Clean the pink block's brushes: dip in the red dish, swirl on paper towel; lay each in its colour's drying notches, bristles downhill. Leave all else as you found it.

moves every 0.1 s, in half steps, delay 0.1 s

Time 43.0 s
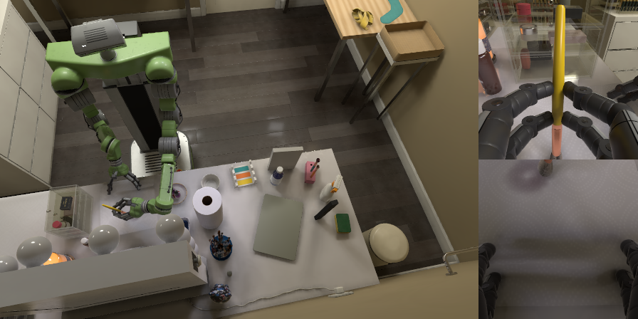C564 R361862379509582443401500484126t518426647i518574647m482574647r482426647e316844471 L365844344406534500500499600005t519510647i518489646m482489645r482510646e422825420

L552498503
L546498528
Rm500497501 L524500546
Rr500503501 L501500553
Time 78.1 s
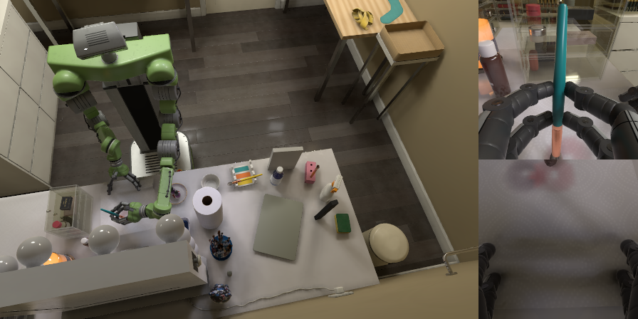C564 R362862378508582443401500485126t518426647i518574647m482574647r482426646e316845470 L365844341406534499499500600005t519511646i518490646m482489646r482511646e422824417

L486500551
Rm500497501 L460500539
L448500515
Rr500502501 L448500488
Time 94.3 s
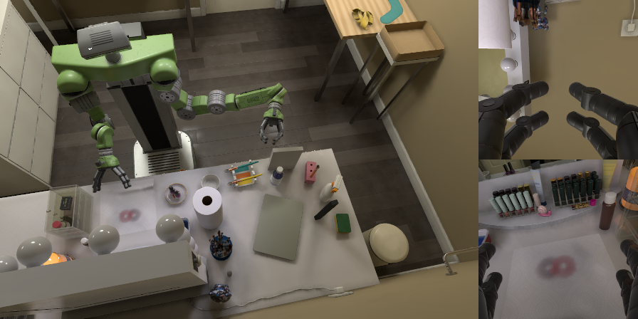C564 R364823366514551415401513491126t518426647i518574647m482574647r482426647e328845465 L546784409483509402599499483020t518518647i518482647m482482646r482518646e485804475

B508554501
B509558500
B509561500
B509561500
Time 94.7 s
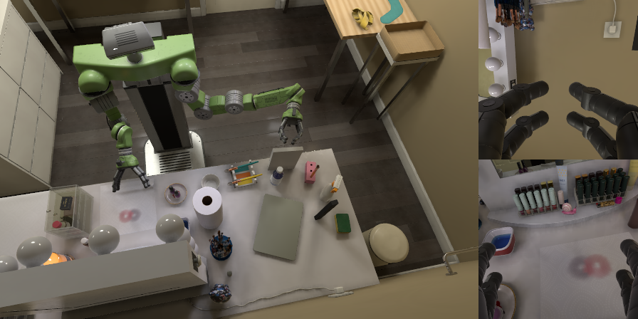C564 R387823367514551415401512491126t518426647i518574647m482574647r482426647e350845466 L569784410483509402599500483020t518518647i518482647m482482646r482518646e507804476

B508559501
B508555501
B507549501
R494500501500500500500 L492496502 B506542500
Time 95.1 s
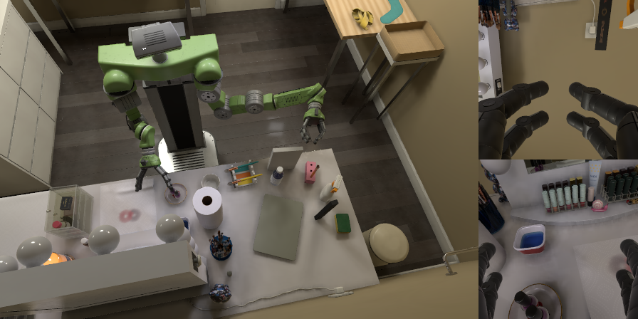C564 R413823368514551415401512491126t518426647i518574647m482574647r482426647e374845467 L595785412483509402599501483020t518518647i518482647m482482646r482518646e532804477

R494500501 B505533500
B504523500
B502512501
hold
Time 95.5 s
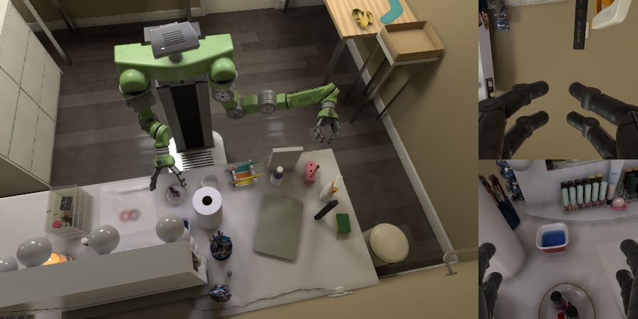C564 R428823368514551415401512491126t518426647i518574647m482574647r482426647e389845468 L610785412483509402599501483020t518518647i518482647m482482646r482518646e546804477

hold
hold
hold
hold
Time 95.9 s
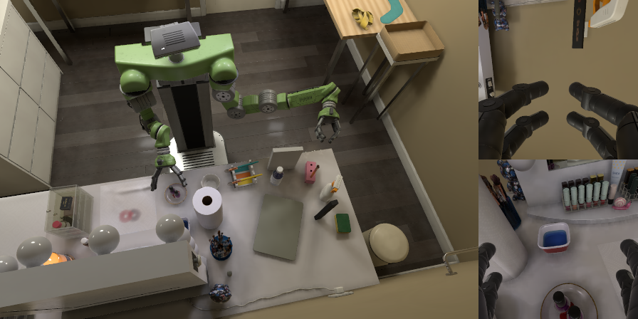C564 R427823368514551415401512491126t518426647i518574647m482574647r482426647e390845468 L609784412484509402599500483020t518518647i518482647m482482646r482518646e547804477

hold
hold
hold
L496520501
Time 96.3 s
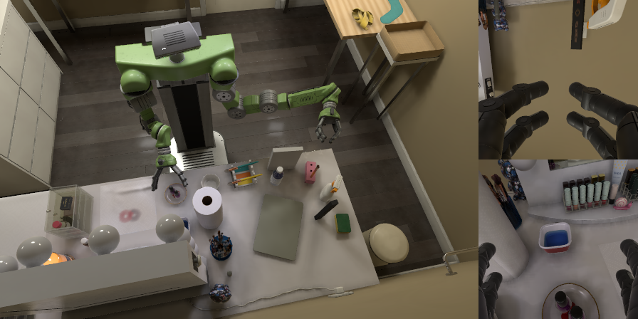C564 R428823368514551415401512491126t518426647i518574647m482574647r482426647e390845467 L610785413484509402599500484020t518518647i518482647m482482646r482518646e548804478

L499546502
L502572501500502500500
L502588501
L500610502
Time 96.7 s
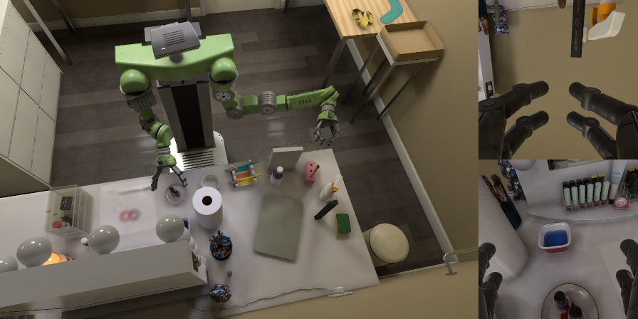C564 R428823368514551415401512491126t518426647i518574647m482574647r482426647e390845467 L610793413483509402599500483020t518518647i518482647m482482646r482518646e547808478

L498624500e490546500
L498628500e492542500
L498624500
L498614500
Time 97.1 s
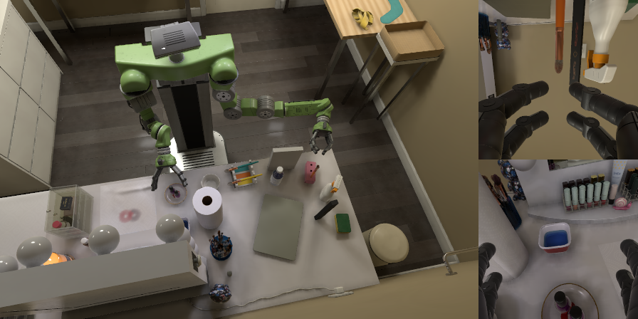C564 R428823368514551415401512491126t518426647i518574647m482574647r482426647e390845467 L611818413483509402598500483020t518518647i518482647m482482646r482518646e545817478

L498594499
L495570495
L494548491
L496524493
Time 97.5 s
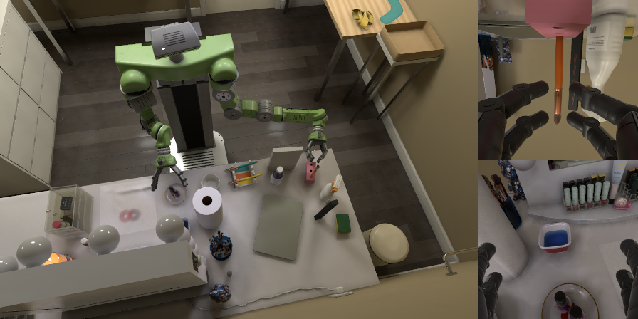C564 R428823368514551415401512491126t518426647i518574647m482574647r482426647e390845467 L611839412482509402598500482020t518518647i518482647m482482646r482518646e545824477

L497508497
hold
hold
hold
hold
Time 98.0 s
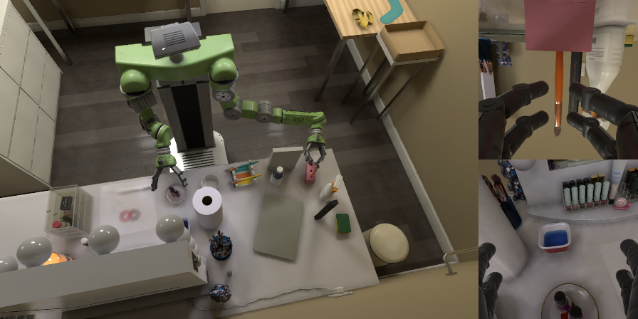C564 R428823368514551415401512491126t518426647i518574647m482574647r482426647e390845467 L610842411483509402598500483020t518518647i518482647m482482646r482518646e545826477

hold
L500496502
hold
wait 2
L495502487494500501500
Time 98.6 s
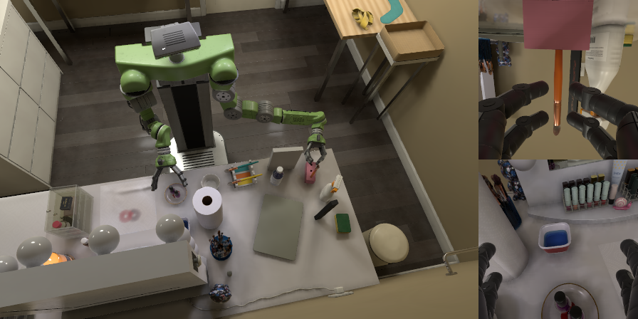C564 R428823368514551415401512491126t518426647i518574647m482574647r482426647e390845467 L611842411483509402598500483020t518518647i518482647m482482646r482518646e545826477

L493504471488500503500
L489504455488500503500
L489502449490498502500e495504479
L488502453
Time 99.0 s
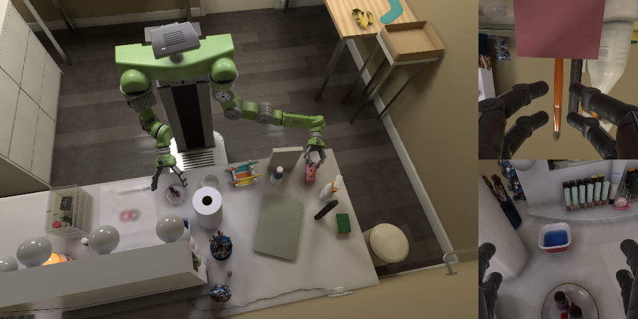C564 R428823368514551415401512491126t518426647i518574647m482574647r482426647e390845467 L610843406483503402598501483020t518518647i518482647m482482646r482518646e545827475

L491500463
L494498475
L496496484
L496498493
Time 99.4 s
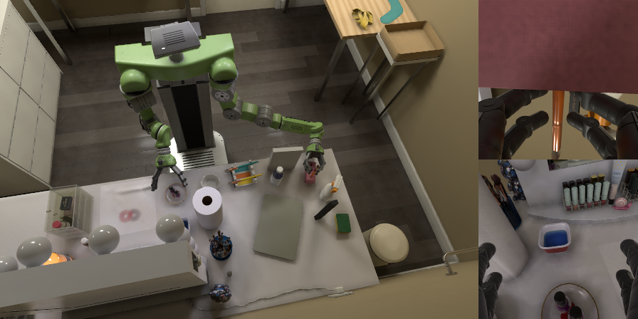C564 R428823368514551415401512491126t518426647i518574647m482574647r482426647e390845468 L608843397483501401599501483020t518518647i518482647m482482646r482518646e544828471

hold
hold
L499496502
Lt500497500i500503500m500502500r500498500
Lt500495500i500506500m500504500r500496500
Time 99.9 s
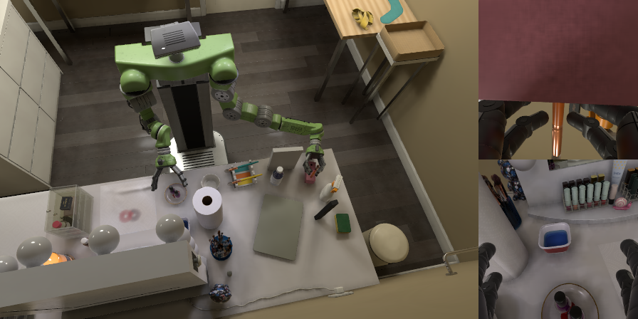C564 R428823368514551415401512491126t518426647i518574647m482574647r482426647e390845468 L608843396483501401599501483020t518518647i518482647m482482646r482518646e544828471

L499498502r500496500
Lt500495500i500506500m500504500r500496500
Lt500495500i500506500m500504500r500495500
L497496503t501500500i500501499m500504500
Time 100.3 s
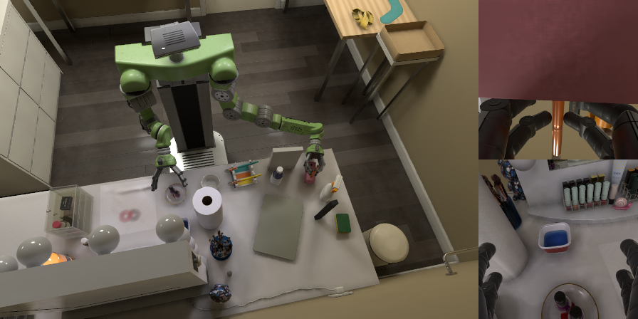C564 R428823368514551415401512491126t518426647i518574647m482574647r482426647e390845468 L608843396483501401599501483010t518513647i518487647m482486646r482514646e544828471

Lt500501500i500501499m500500501r500498500
Lt500490496i500515493m500512495r500488495
Lt500481491i500527487m500524488r500476488
Lt500475486i500534480m500533480r500468480
